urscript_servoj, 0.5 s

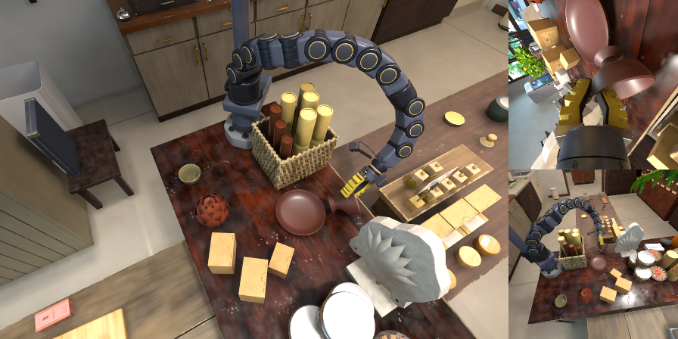R joints 35 23 -21 15 -21 28 68, 375 -222 1025, -49 -59 -65, 63 28 -73, 1. Camera 226 -633 1666, -17 53 -83, 96 29 0
servoj([0.6116, 0.3995, -0.3741, 0.2549, -0.3683, 0.4872, 1.1828])
rq_move(251)

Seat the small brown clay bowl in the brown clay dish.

servoj([0.5666, 0.2781, -0.2723, 0.4012, -0.2728, 0.2693, 0.8802])
rq_move(255)
